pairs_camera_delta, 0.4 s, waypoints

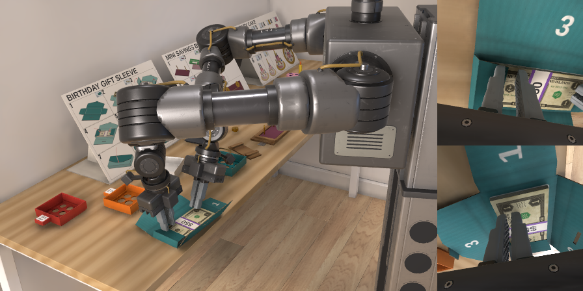R -61 157 1303, -23 97 9, 80 24 -56, 5. L -131 199 1238, 14 83 55, 58 -51 63, 14. Base. Camera 736, -4 -90 -43

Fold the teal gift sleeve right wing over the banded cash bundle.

R: position x=+40 y=-14 z=+11 rotation rx=+5.5 ry=+1.4 rz=-4.6 grip=+60 | L: position x=-1 y=+7 z=+4 rotation rx=+0.2 ry=+0.6 rz=+0.2 grip=+1 | base forward=+1 left=+0 turn_left=-0.1
